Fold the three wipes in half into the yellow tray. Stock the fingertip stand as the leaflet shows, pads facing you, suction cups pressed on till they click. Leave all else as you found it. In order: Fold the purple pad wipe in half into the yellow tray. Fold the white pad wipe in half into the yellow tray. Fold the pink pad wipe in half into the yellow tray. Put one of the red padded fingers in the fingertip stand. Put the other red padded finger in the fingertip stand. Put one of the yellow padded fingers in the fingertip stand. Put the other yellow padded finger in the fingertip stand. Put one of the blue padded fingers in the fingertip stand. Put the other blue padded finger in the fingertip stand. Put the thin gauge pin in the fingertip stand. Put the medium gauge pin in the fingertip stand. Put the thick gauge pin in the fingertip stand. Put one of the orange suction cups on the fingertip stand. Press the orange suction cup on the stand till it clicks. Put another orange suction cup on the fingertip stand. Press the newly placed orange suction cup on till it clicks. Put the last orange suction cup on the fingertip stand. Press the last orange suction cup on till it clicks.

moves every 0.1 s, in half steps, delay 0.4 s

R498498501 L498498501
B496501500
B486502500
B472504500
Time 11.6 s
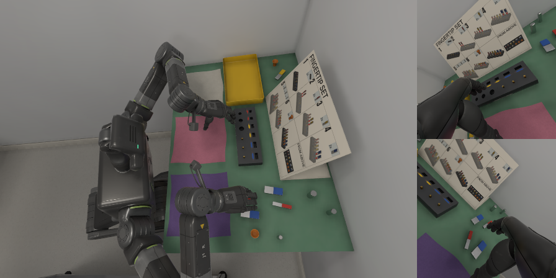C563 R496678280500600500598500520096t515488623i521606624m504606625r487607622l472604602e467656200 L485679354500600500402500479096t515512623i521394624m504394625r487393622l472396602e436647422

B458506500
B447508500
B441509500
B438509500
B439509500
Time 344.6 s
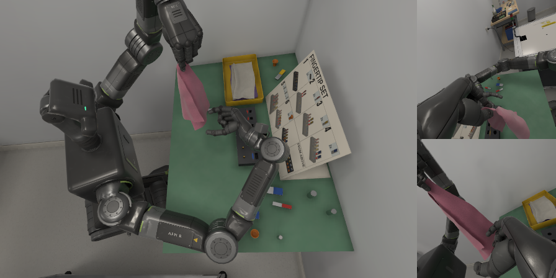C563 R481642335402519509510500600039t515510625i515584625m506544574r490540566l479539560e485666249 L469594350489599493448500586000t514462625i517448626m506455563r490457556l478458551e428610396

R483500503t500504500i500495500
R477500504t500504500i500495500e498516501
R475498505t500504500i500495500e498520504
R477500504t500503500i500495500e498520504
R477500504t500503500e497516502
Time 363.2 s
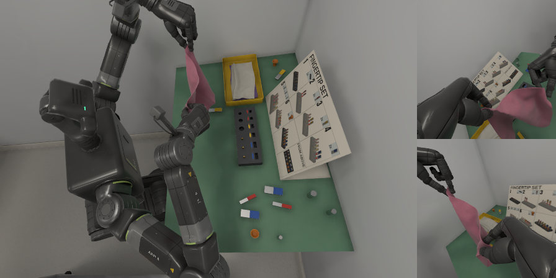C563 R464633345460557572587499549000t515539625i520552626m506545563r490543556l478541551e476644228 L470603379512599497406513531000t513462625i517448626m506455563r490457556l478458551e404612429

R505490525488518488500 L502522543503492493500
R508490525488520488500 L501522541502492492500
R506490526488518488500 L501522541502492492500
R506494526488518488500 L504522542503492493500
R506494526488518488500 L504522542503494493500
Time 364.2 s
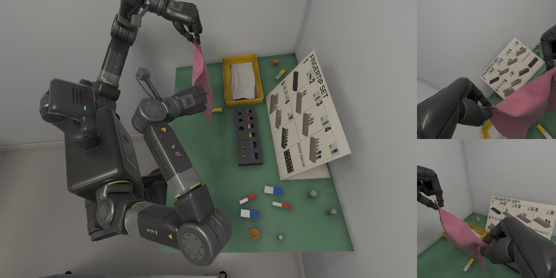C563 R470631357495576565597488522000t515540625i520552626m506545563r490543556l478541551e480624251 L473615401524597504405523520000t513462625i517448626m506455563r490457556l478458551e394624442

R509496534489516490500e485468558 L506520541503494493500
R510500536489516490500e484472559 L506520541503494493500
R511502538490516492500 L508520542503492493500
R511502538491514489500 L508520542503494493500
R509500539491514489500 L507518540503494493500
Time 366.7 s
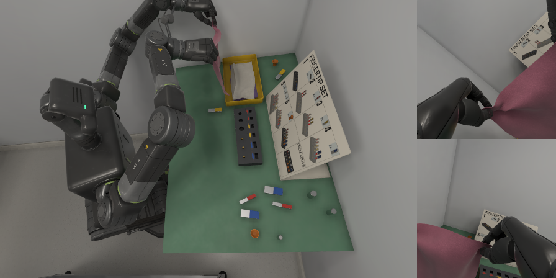C563 R486636404541585533591461487000t514540625i520552626m506545563r490543556l478541551e459610313 L485636453541590513409541504000t513462625i517448626m506455563r490457556l478458551e379644452

R500498504 L502498503
hold
R498498497
hold
hold
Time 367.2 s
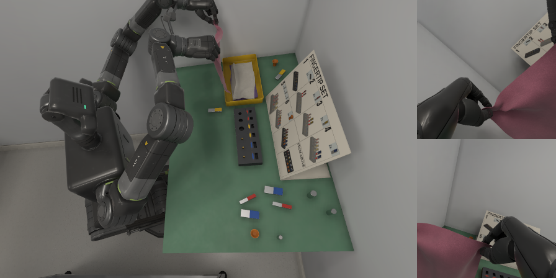C563 R487637408542585531591460488000t514540625i520552626m506545563r490543556l478541551e458612317 L487637457542590512409542503000t512462625i517448626m506455563r490457556l478458551e379645452

hold
hold
hold
hold
R499496494 L499496494
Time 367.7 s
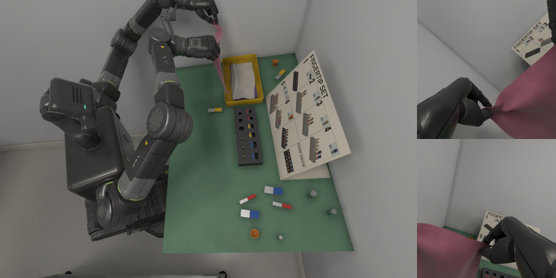C563 R487637408542585532591460488000t514540625i520552626m506545563r490543556l478541551e457612317 L487637457542590512409542503000t512462625i517448626m506455563r490457556l478458551e379645452

hold
R499496494
hold
R500498496
hold
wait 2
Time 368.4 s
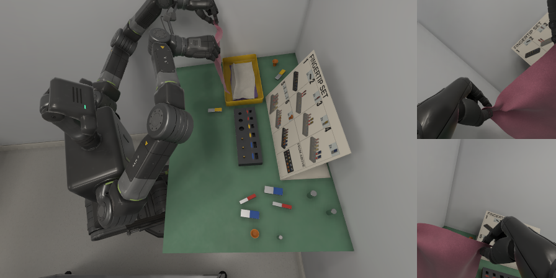C563 R487637408542585532591460488000t514540625i520552626m506545563r490543556l478541551e458612317 L487637456542590512409542503000t512462625i517448626m506455563r490457556l478458551e379645452

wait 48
R503500498 L504496500
R510502501 L509498504
R517506501498500501500 L516500507503500501500
R520508502 L518502510
R521508504497500502500 L521502511504500502500
R521510504 L519502512504500502500
R520512502497500502500e506522510 L518504510504500502500
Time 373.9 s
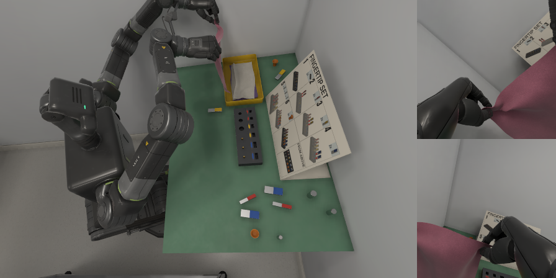C563 R489637408542585531591460488000t514540625i520552626m506545563r490543556l478541551e458613317 L488637457542590512409542503000t512462625i517448626m506455563r490457556l478458551e380645452

R517516501e509526511 L514508508504500502500
R512516500499498503500 L512512504
R507516500 L508514502501498502500
R503514498501500502500 L504512500501498502500e500498500
R502514499501500502500 L502512499
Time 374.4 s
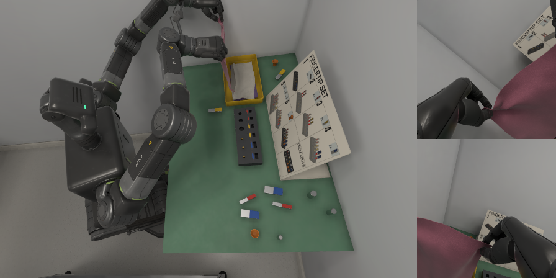C563 R494640409540587529591461489000t514540625i520552626m506545563r490543556l478541551e459616318 L493638461540590514408540505000t512462625i517448626m506455563r490457556l478458551e385645451

R501512497 L499510498501500502500
R501508497499498503500 L501510497
R501508497 L501508497499500503500
R501506497 L501506497
hold
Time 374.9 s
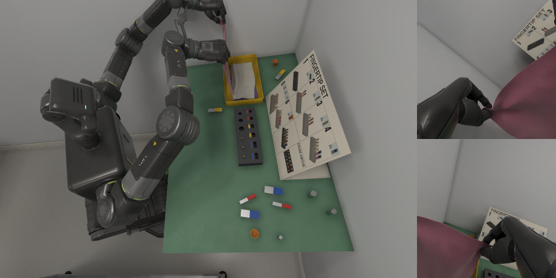C563 R496645410539587529592463490000t514540625i520552626m506545563r490543556l478541551e461620319 L495642462539591515408539504000t512462625i517448626m506455563r490457556l478458551e386645451

hold
hold
hold
hold
hold
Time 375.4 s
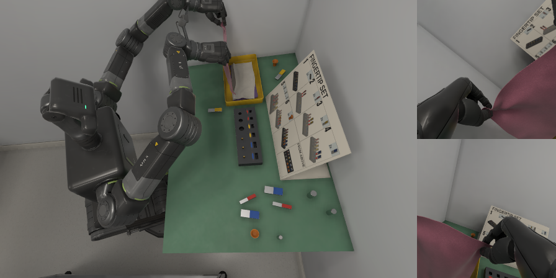C563 R496647410537588529593464490000t514540625i520552626m506545563r490543556l478541551e462621319 L495644462537592515407537504000t512462625i517448626m506455563r490457556l478458551e386645451

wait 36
R498504497501500502500 L499504498
R498510497 L501510497
R500516496 L501518497501500502500
R502518496501500502500 L501520497
R502522496 L502522499501500502500
R504522495501500502500 L504524500501500502500
R507522496499498503500 L509524499500500504500
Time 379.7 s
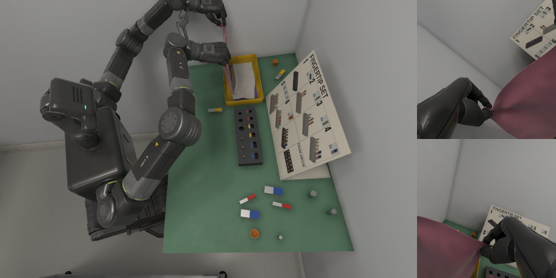C563 R496648410537588529593465490000t514540625i520552626m506545563r490543556l478541551e462621319 L495646462537592515407537504000t512462625i517448626m506455563r490457556l478458551e386646451

R514520496500498504500 L513522499500498504500
R520518498500498504500 L520516498500498504500
R524514497500498504500 L524514497500498504500
R526512496500498504500 L527510498501500506500
R527510495501500506500 L526510496501500506500
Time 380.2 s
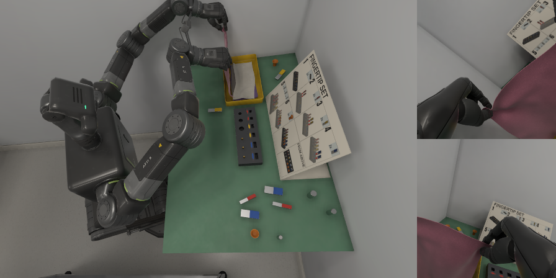C563 R497654410535589530594466491000t514540625i520552626m506545562r490543556l478541551e465625318 L497652463535592515406535504000t512462625i517448626m506455563r490457556l478458551e387648451

R526510496501498506500 L526508496500500504500
R527508498500498504500e499506503 L526508496500498504500
R524508497500498504500 L524508497500498504500
R523506496 L522506498500498504500
R520508495500498504500 L520508498500500504500
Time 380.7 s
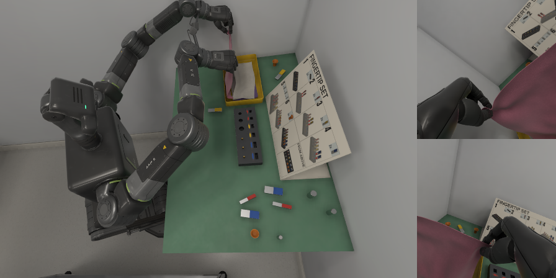C563 R503658410531590530595470492000t514540625i520552626m506545563r490543556l478541551e466627317 L502656463531594516405531503000t512462625i517448626m506455563r490457556l478458551e393648449

R520506498500498504500 L520506498502500503500
R517506497 L517504497502500503500
R512504497501500502500 L514502496
R511502498501500502500 L511502498501498502500
R511502498 L511502498501498502500
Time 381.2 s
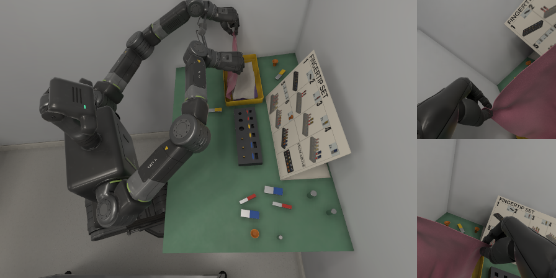C563 R509660410527591530596474493000t514540625i520552626m506545563r490543556l478541551e468629317 L508659463527595515404527502000t512462625i517448626m506455563r490457556l478458551e400647445

R508502498499500503500 L508502498
R507502496 L505500497
L502498496500500500500
hold
hold
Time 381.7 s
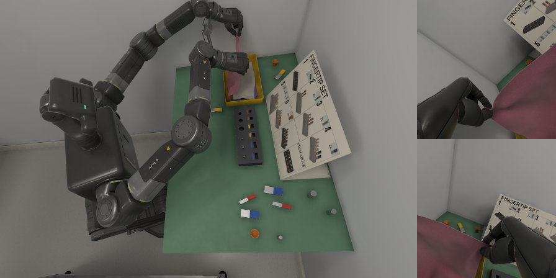C563 R512662411524592531597476494000t514540625i520552626m506545563r490543556l478541551e468631317 L512660463525596516403525502000t512462625i517448626m506455563r490457556l478458551e405646443

hold
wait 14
R502496496 L502498496499500503500
R507498496501498502500 L508498498
R514498496 L511498496
R516498495 L512498497501500502500
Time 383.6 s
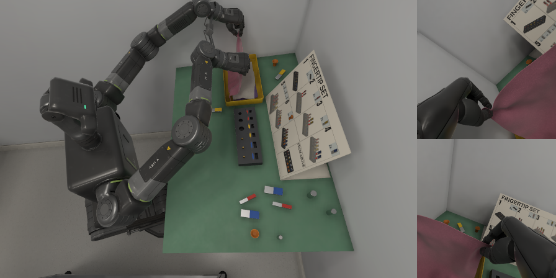C563 R513663410524592530597477494000t514540625i520552626m506545563r490543556l478541551e468631318 L512661463524596516403524502000t512462625i517448626m506455563r490457556l478458551e406646442

R515498498501498502500 L514500496
R514498496 L512500497499500503500
R514498496 L511500496
R514496496 L511498496501500502500
R511496498501500502500 L510498497
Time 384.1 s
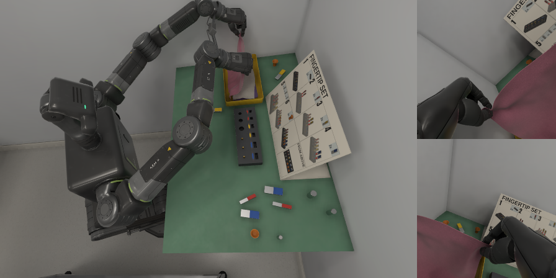C563 R516663410522592531597478495000t514540625i520552626m506545563r490543556l478541551e468632318 L515661463523596516403523502000t512462625i517448626m506455563r490457556l478458551e409645440

R510498497 L508498498501500502500
R507498496 L506498499
R507498496 L507496496
R505498497500498500500 L505496497
R503498498 L502496496
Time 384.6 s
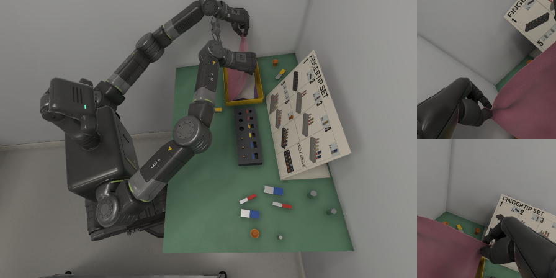C563 R520663411521593531598480495000t514540625i520552626m506545563r490543556l478541551e468633318 L518662463521596516402521502000t512462625i517448626m506455563r490457556l478458551e413644437

hold
R500498496
L498498497
hold
hold
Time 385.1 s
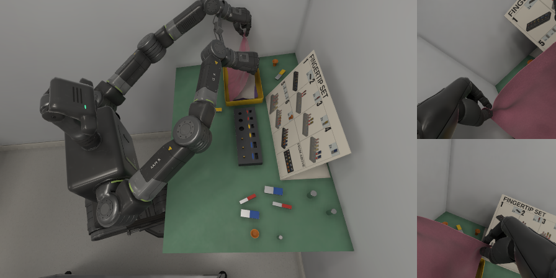C563 R522663411520593531598480496000t514540625i520552626m506545563r490543556l478541551e468634319 L520662463521597516402521502000t512462625i517448626m506455563r490457556l478458551e416643434

hold
hold
hold
hold
hold
hold
L498496497
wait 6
R502496496499502498500 L502498496
R507496496 L507498496501500497500
R510498497500502496500 L511496496500500493500
R510498497500502493500 L511496498500500493500
R510498497500504493500 L511496498500500493500
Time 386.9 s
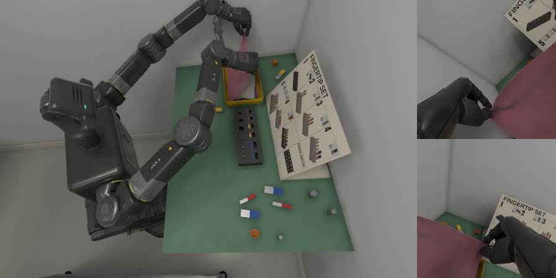C563 R522663410520593531598480496000t514540625i520552626m506545563r490543556l478541551e468634319 L520662463521597516402521502000t512462625i517448626m506455563r490457556l478458551e416643434

R510496497500504493500 L510498497501500495500
R508498498 L509498495501500495500
R505498497500500496500 L507498496500500496500
R505498497500500496500 L505498497500500496500
R504498495 L502498496
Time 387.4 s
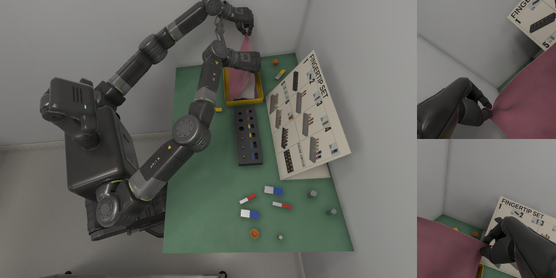C563 R525663411525592530597476494000t514540625i520552626m506545563r490543556l478541551e467634320 L523662463525596516403525502000t512462625i517448626m506455563r490457556l478458551e418644433

hold
L498496497
hold
hold
hold
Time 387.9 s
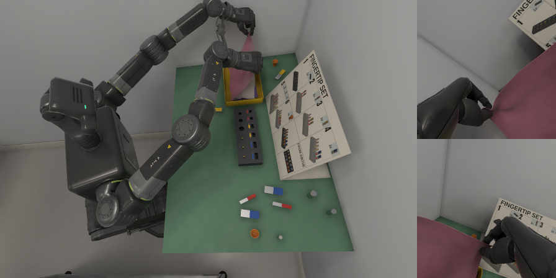C563 R526663411528591530596473493000t514540625i520552626m506545563r490543556l478541551e466635321 L525662463528595516404528502000t512462625i517448626m506455563r490457556l478458551e418645433

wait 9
R500496496 L500498496
R503496498501502497500 L502498496501502497500
R508498498 L507498496500502496500
R510500497501502497500 L508500498
R509502495501500497500 L507504496501500497500
R507504496 L508506493
R507506496 L506508494501500497500
R505508497 L505506497
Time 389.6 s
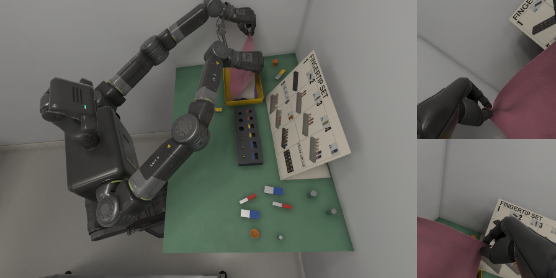C563 R527663411529591530596472492000t514540625i520552626m506545563r490543556l478541551e466635322 L526662463529594515404529503000t512462625i517448626m506455563r490457556l478458551e419645432

R502510496 L501508497500500500500
R500510496501500502500 L500510496501500502500
R500510496 L500510496
R500508496501500502500 L500510496499500503500
R500510496499500503500 L498510497499500503500
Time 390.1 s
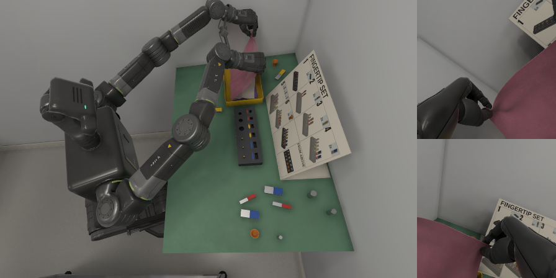C563 R530665411530590530595471492000t514540625i520552626m506545563r490543556l478541551e466637322 L528664463531594515405531503000t512462625i517448626m506455563r490457556l478458551e421646430

R500510496 L500510496500500504500
R500510496499498503500 L498510497
R500510496501498502500 L499508494
R500510496502498503500 L497510495501498502500
R498510497 L498510497
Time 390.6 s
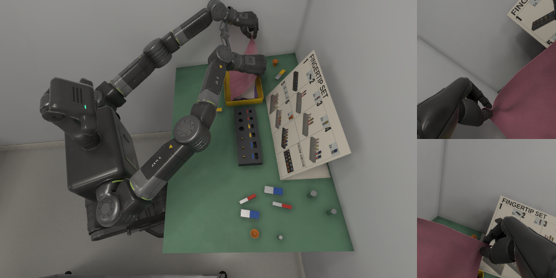C563 R530668411529591530596472492000t514540625i520552626m506545563r490543556l478541551e466638322 L529667463529594515404529503000t512462625i517448626m506455563r490457556l478458551e422646429

R498510497499500503500 L498510497500500504500
R500510496499500503500 L498510497
R498510497 L497508495
R500510496501498502500 L495510496501498502500
R498510497 L495510496
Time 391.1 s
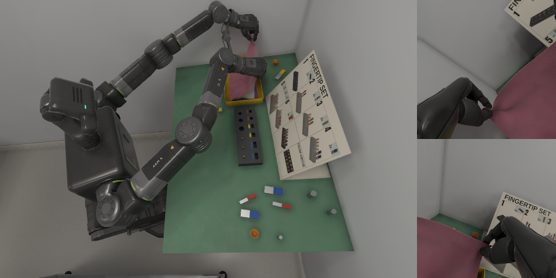C563 R530671411527591531596474493000t514540625i520552626m506545563r490543556l478541551e467640322 L529670463527595516404527502000t512462625i517448626m506455563r490457556l478458551e423647428

R498510497499500503500 L495510496
R495510496 L495510496499500503500
R495510496501500502500 L495510496
R497510495501498502500 L495508496
R497510495 L493510497501500502500
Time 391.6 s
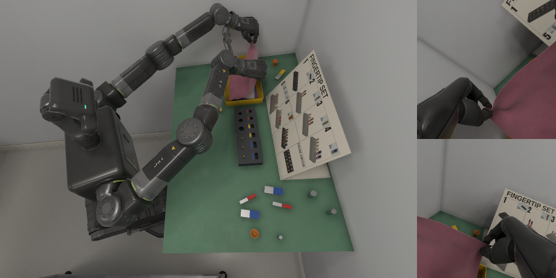C563 R531674411525592531597476494000t514540625i520552626m506545563r490543556l478541551e468642322 L529673463525596516403525502000t512462625i517448626m506455563r490457556l478458551e424648427

R493510497 L493510497
R493510497 L492510495501500502500
R495510496501500502500 L492508495
R495510496 L494508494
R495510496 L494510494
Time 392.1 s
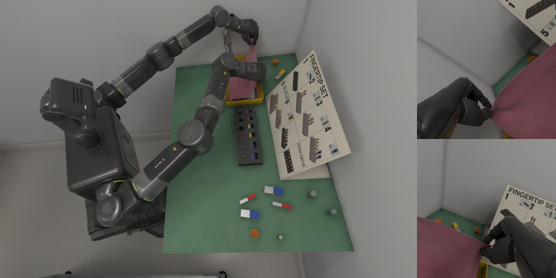C563 R530677411523592531597478495000t514540625i520552626m506545563r490543556l478541551e468643321 L529677463523596515403523502000t512462625i517448626m506455563r490457556l478458551e424649427

R495510496 L493510497501500502500
R495510496498500501500 L492510498
R493508497 L492508495
R492508495501500502500 L492508495
R491508496 L491508496e493502509
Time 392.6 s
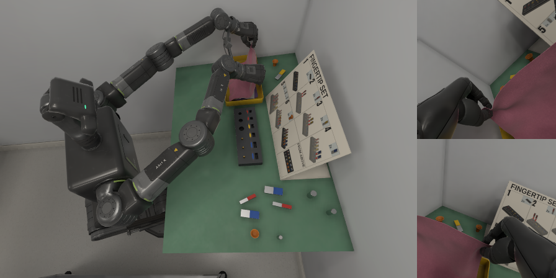C563 R529680411522593531598479495000t514540625i520552626m506545563r490543556l478541551e469644321 L528679463523596516403523502000t512462625i517448626m506455563r490457556l478458551e423651429

R492508495 L489508497
R489508497 L489506497
R489508497499500498500 L489506497
R490508494 L489508497499500498500
R488508496 L488508496
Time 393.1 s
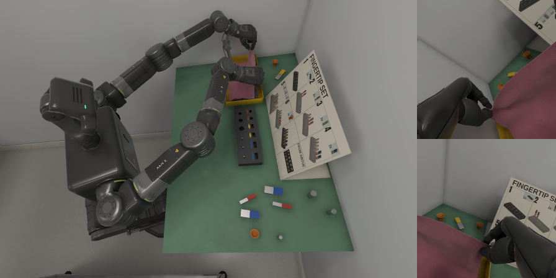C563 R528683411521593531598479495000t514540625i520552626m506545562r490543556l478541551e470646320 L527682463522596516402522502000t512462625i517448626m506455563r490457556l478458551e421653431

R488506496501500497500 L488504496
R488504496 L486502497501500497500
R488504496501502497500e501514502 L486504497
R488504496 L486506497501500497500
R487506498 L488506496
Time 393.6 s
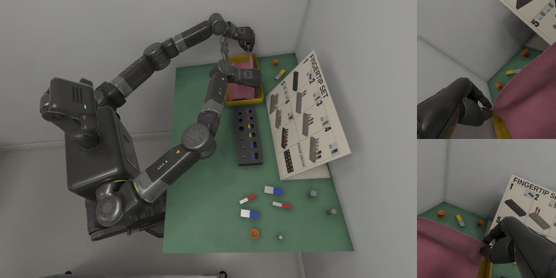C563 R526685411522593530598479495000t514540625i520552626m506545563r490543556l478541551e471647319 L525685463523596515403523502000t512462625i517448626m506455563r490457556l478458551e417655434

R489504497501500497500 L486504497501500497500
R486506497 L486504497
R486504497501502497500 L486504497501502497500
R486504497501502497500e499514503 L486504497499502498500
R487504498 L488504496498500497500
